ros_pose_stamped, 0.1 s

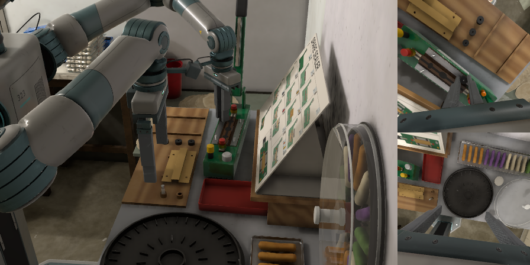R 496 -232 292, 0 0 -100, 0 -100 0, 128. L 600 298 87, 1 1 -100, -65 76 0, 20. Base. Camera 689 -1047 870, -10 84 -53, 99 10 -3
right_pose: {position: {x: 0.4957, y: -0.2318, z: 0.2919}, orientation: {x: 1.000, y: 0.000, z: -0.001, w: 0.001}}
right_gripper: {position: 0.1280}
left_pose: {position: {x: 0.6000, y: 0.2977, z: 0.0870}, orientation: {x: -0.347, y: 0.938, z: 0.002, w: 0.003}}
left_gripper: {position: 0.0201}
base: {forward: 0.0000, left: 0.0000, turn_left: 0.000}

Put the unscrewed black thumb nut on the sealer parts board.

left_pose: {position: {x: 0.6002, y: 0.2980, z: 0.0878}, orientation: {x: -0.388, y: 0.922, z: 0.002, w: 0.000}}
left_gripper: {position: 0.0093}
